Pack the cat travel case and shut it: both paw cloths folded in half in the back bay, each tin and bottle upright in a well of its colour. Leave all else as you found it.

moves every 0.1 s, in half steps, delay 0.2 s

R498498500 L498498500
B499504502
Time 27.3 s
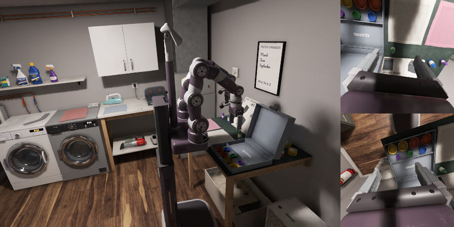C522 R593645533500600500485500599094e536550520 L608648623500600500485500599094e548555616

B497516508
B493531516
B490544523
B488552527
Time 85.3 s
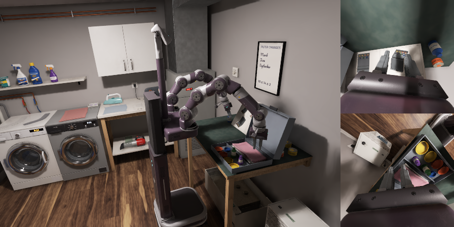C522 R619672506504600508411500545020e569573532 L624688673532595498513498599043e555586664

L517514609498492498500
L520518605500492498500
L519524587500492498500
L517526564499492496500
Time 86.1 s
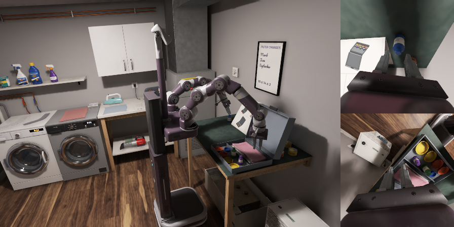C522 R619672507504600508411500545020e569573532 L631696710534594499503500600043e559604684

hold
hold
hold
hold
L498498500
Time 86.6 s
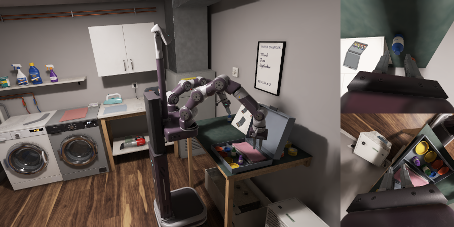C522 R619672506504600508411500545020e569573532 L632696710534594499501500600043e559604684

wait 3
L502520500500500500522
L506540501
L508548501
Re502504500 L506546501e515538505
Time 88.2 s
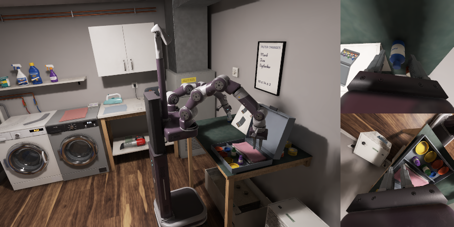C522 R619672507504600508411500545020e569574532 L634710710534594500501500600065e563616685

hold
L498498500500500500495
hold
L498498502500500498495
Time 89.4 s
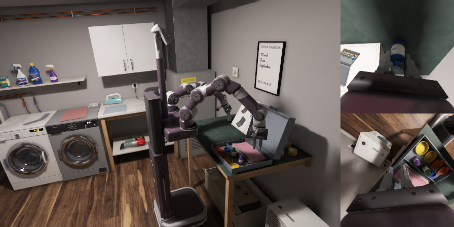C522 R619672507504600508411500545020e569574532 L634710710534594500501500600037e563616685

L491480494498502500500
L485462483500504500500
L478456453500506500505
L469460423498510502500
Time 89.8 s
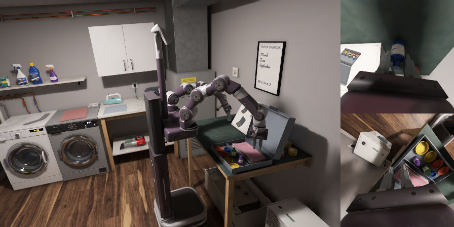C522 R619672507504600508411500545020e569574532 L634709710534594499502500600036e562614685

L466464405498512502500
L465468398498512502500
L464472396498512502500
L464476396497512504500
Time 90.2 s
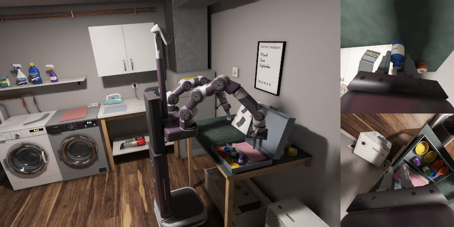C522 R619672506504600508411500545020e569574532 L629700695534594497508500600036e560600678

L464480396497512504500
L466482396496510501500
L466482396496508499500
L466484394498508502500
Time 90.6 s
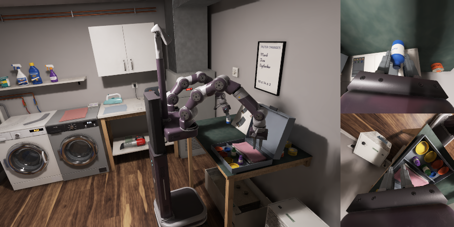C522 R619672506504600508411500545020e569574532 L622695673532594493516501599036e556589666

L466488394498508502500
L468488395498508502500
L468490395498508500500
L466490394498508500500
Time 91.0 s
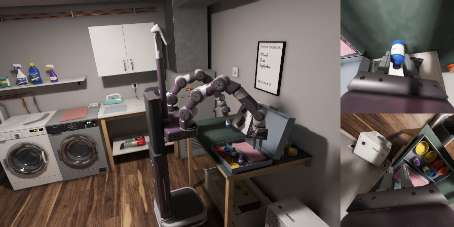C522 R619672506504600508411500545020e569574532 L615692651532594491522502598036e553583654

L466492392498508500500
L468492393498508500500
L468496393498510502500
L468498393498510502500
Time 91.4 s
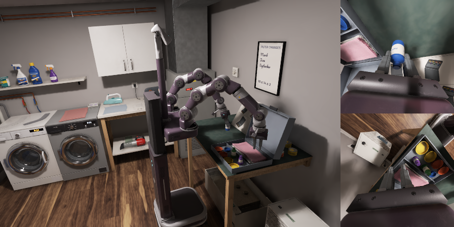C522 R619672506504600508411500545020e569574532 L609691631531594489527503596036e550579641

L468504393500512500500
L468508393500514498500
L468518393498516498500
L472524397500520498500
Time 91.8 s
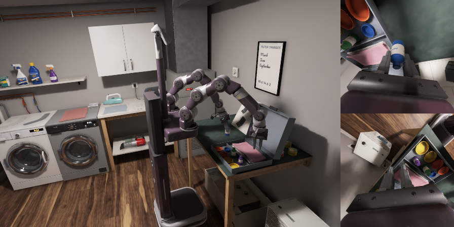C522 R619672506504600508411500545020e569574532 L602691605530594486534503594036e547579629

L477526415503520496500
L483524434503518496500
L489516461500512498500
L495504483498506498500
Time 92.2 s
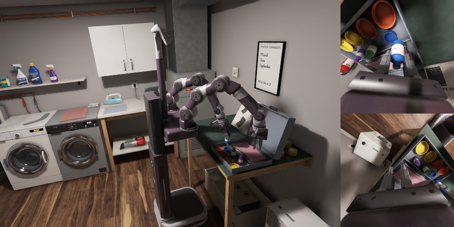C522 R619672506504600508411500545020e569573532 L598695586529594484545501589036e545584616

hold
hold
hold
hold
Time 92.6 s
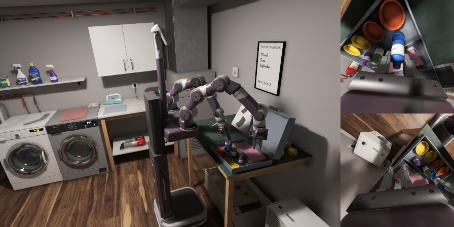C522 R619672506504600508411500545020e569573532 L596698579529594482551500586036e545587613

L494516497
L493534495
L496536497
L498530502
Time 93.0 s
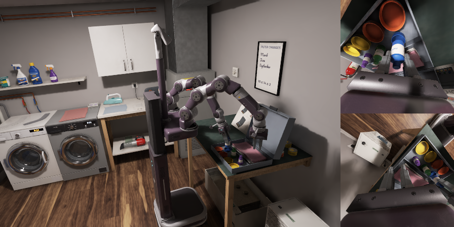C522 R619672506504600508411500545020e569573532 L596700579529594482551500586036e545588613

L498528502
L498526502
L498514502
hold
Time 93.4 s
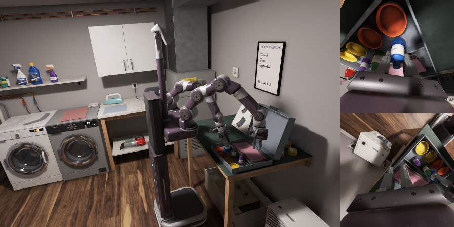C522 R619672506504600508411500545020e569573532 L596708578529594482551500586036e547594611

hold
hold
L495504503502500500540
L495504503502500500540
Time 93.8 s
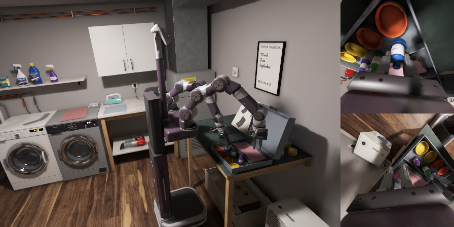C522 R619672506504600508411500545020e569574532 L596709578530594482551500586035e548595611

L498504502500500500537
hold
L496492501
L496468501
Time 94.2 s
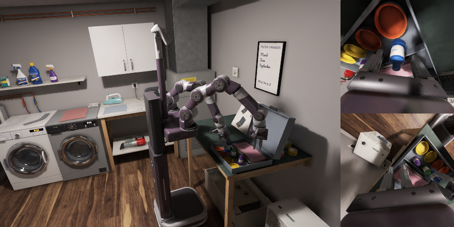C522 R619672506504600508411500545020e569574532 L596710578530594483551500586078e547596611

L495444503500496502500
L496432511499484504500
L496432520499472506500
L496436522499466506500
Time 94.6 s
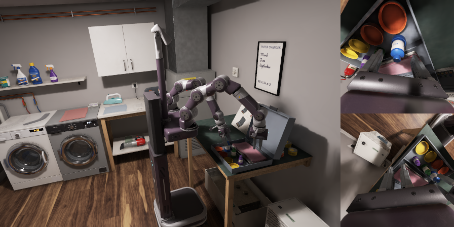C522 R619672506504600508411500545020e569573532 L595702579529594483549500587078e546591612

L496440522499462508500
L496442522499462508500
L496444522497462506500
L496444522497464506500
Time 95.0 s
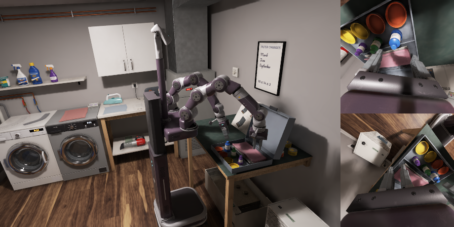C522 R619672507504600508411500545020e569573532 L595690582529595488529503596078e541581615

L496446524497464506500
L495446526497464506500
L495448526497464506500
L493450529495464507500
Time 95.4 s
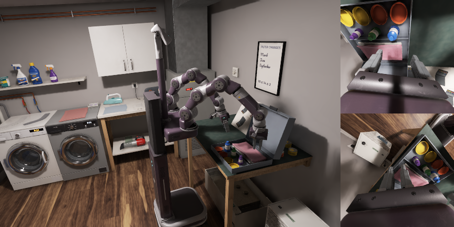C522 R619672506504600508411500545020e569574532 L595677587527596494498506600078e537574620

L492452533495464505500
L492452535495464505500
L489452539495464505500
L488454543495464503500
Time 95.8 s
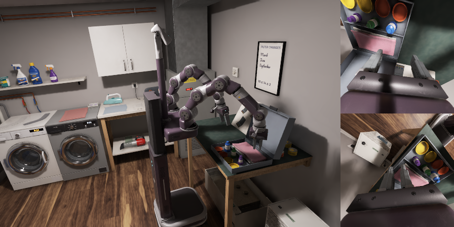C522 R619672506504600508411500545020e569574532 L594666594524597497471510595078e533568624

L486458544495464503500
L487458549493464503500
L487460552493464503500
L484460556495464503500
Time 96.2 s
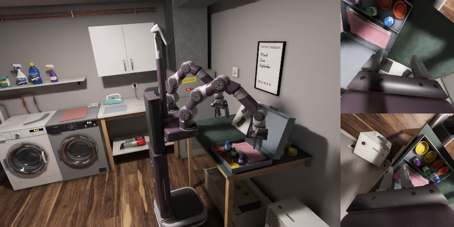C522 R619672506504600508411500545020e569574532 L592658601522598499450512585078e529562631

L483462558496464501500
L483464560494464501500
L482464564494464501500
L482466568494464501500
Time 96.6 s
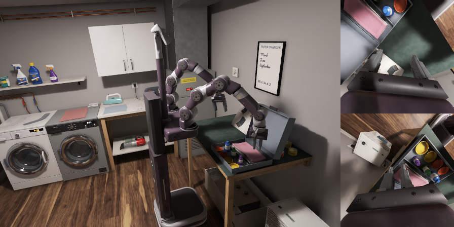C522 R619672507504600508411500545020e569574532 L589650613520598500428515568078e522557638

L479468571494464499500
L478470575494462499500
L478472577496462499500
L478472579496464499500
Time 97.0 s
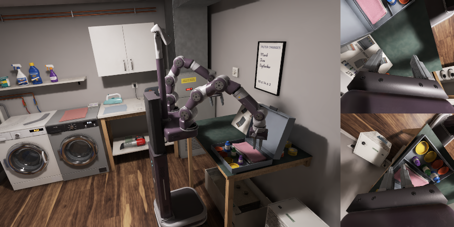C522 R619672506504600508411500545020e569574532 L585642629521598500411519542078e515553645

L476472579496464499500
L476474579496464497500
Re500502500 L475476581496464497500e467486512
L473476581496464497500e466486510
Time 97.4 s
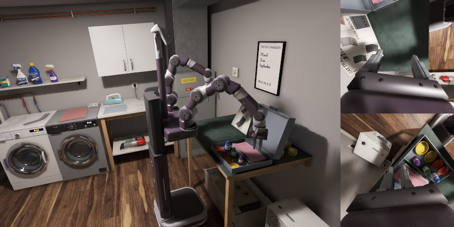C522 R619672506504600508411500545020e569574532 L581636643521598501404520519078e506551650

L473478583496464497500
L471478582497464495500
L471480582497464495500
L469480582497464495500
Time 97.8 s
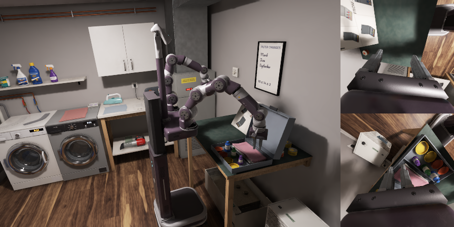C522 R619672506504600508411500545020e569574532 L575631662523597503403523488078e499548652

L469482584499464496500
L468482586499464496500
L466484585499464496500
L466486585499462494500
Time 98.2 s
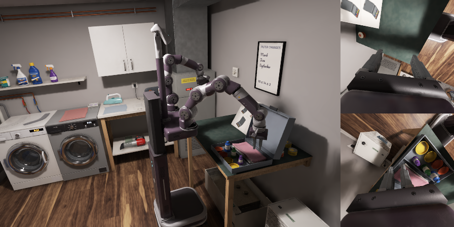C522 R619672506504600508411500545020e569574532 L569627679525597507411526462078e493548652

L464486585501462494500
L462486587501464494500
L462488589501464494500
L462490589501464494500
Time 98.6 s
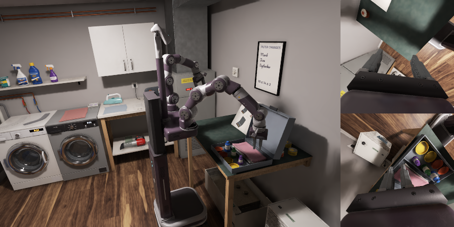C522 R619672506504600508411500545020e569574532 L562624697527596512426528439078e492548652

L462492589501464494500
L460492586503464494500
L460490586503462494500
L460490586503462494500
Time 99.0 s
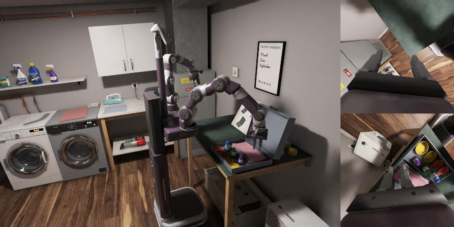C522 R619672507504600508411500545020e569574532 L554622715527594518446531421078e494548653

L460492584503464494500
L459492582503464494500
L459492582505464495500
L461492580505462495500
